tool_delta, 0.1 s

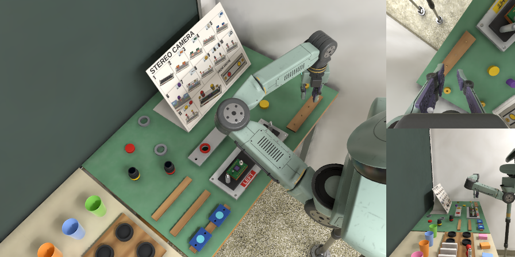R 298 1084 808, 0 100 -1, -100 0 5, 28. Base. Camera 2007, -10 84 54, 99 11 0

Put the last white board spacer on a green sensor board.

R469468513501499491500 B500500500
